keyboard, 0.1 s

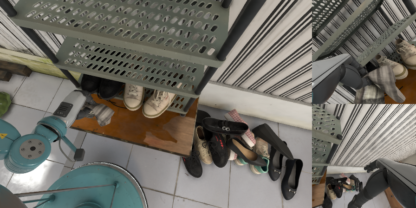R 181 103 50, 1 100 0, 85 -1 52, 96, tips 15 -12 123, 21 106 124, 4 106 125. L -197 485 185, 10 92 38, -20 40 -90, 2, tips 16 -34 125, 22 -50 126, 9 -51 126. Camera 997, 4 93 36, 100 -4 0

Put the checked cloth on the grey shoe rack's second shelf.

R> r10 L> r10 x2
